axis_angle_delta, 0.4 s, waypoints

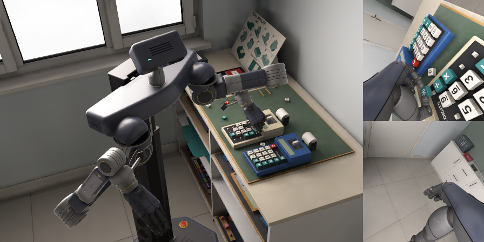R 277 -364 320, 1 0 -100, 100 1 1, 96, tips 15 -12 123, 21 106 124, 4 106 125, -13 107 122, -28 104 102. L 207 478 64, 21 31 -93, -83 55 0, 8, tips 17 -30 107, 18 -61 109, 7 -45 63, -10 -43 56, -22 -42 51. Base. Camera 940 -962 1406, -50 60 -62, 80 60 -7

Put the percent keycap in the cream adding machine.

left position: 0.1 0.1 -1.2; rotation: 0.00 0.03 -1.00 0.1; gripper: 0.0; thumb: 0.0 -0.7 -0.4; index: 0.2 0.9 -0.5; middle: 0.0 0.0 0.0; ring: 0.0 0.0 0.0; little: 0.1 0.0 0.1
